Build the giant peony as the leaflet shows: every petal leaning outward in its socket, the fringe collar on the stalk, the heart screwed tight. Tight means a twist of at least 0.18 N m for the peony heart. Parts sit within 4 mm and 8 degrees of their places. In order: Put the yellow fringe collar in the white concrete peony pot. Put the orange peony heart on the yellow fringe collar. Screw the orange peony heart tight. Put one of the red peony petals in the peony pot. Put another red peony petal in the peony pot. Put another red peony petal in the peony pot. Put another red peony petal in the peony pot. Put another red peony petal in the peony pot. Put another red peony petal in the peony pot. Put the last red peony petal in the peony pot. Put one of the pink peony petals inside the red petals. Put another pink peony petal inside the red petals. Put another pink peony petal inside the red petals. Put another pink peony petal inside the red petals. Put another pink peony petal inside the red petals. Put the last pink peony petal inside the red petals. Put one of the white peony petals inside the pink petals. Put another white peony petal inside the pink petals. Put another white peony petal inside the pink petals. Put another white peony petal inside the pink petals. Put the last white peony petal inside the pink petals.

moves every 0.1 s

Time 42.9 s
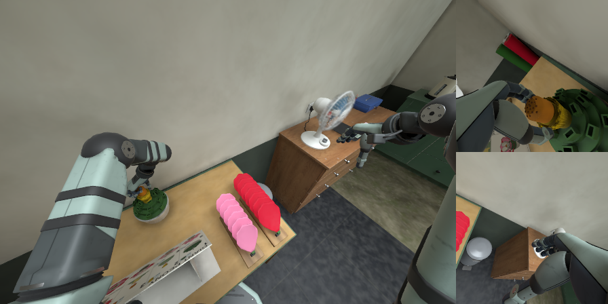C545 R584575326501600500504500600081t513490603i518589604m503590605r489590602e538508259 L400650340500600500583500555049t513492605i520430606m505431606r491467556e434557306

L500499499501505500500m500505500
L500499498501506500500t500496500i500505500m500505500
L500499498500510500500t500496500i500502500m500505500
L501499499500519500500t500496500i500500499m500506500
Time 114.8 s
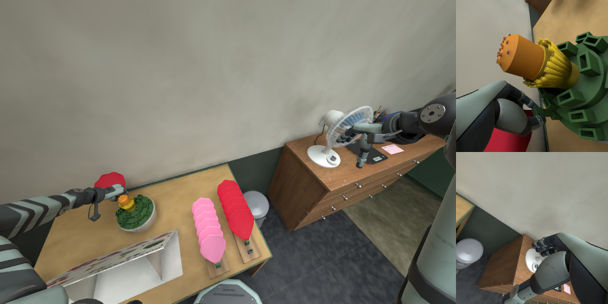C545 R584575327501600500504500600081t513490603i518589604m503590605r489590602e538508260 L370668341483597516437502422004t513471604i513448605m505462553r492464547e379572268

L501504499
L501504499
L501503499
L501503498
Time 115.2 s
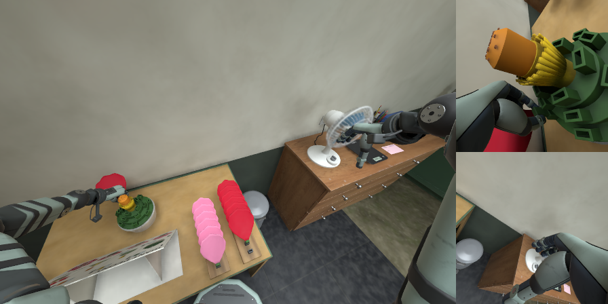C545 R584575327501600500504500600081t513490603i518589604m503590605r489590602e538508260 L370670341483597516437502422004t513471604i513448605m505462553r492464547e379574269

L501504498
L501504499
L501503499
hold
